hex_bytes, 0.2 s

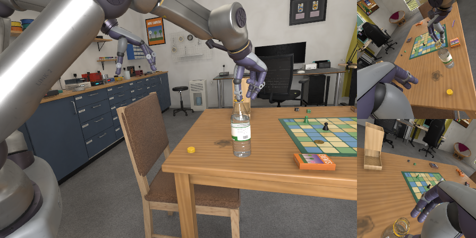R 205 133 665, -9 98 15, 86 0 50, 32, tips 17 27 137, 25 76 138, 6 76 138, -11 28 74. L -153 16 754, 0 100 0, -96 0 -29, 106, tips 17 12 136, 28 -115 137, 5 -116 138, -18 -116 134. Camera 1099, -3 28 96, 99 10 0

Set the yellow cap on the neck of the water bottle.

80080080080080080099180080080080180C7FF80080C80080180C841800800800800800800000800800800800800800800800800800800800
